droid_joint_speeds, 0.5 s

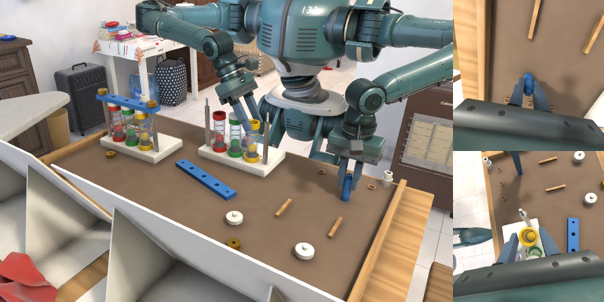R joints 95 25 -97 106 -82 54 -12, 412 53 146, 1 51 -86, 100 0 1, 43. L joints 106 64 -122 111 -90 71 45, 416 312 62, 0 0 -100, 0 -100 0, 18. Torso joints 361. Base. Camera 1152 466 526, -73 -49 -48, -55 83 0

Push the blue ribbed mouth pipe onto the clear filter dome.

[0.19, 0.02, 0.12, -0.03, 0.20, 0.26, 0.04, 0.61, 0.10, -0.08, 0.11, 0.14, 0.09, 0.14, 0.20, 1.00, 0.000, 0.000, 0.000, 0.000]
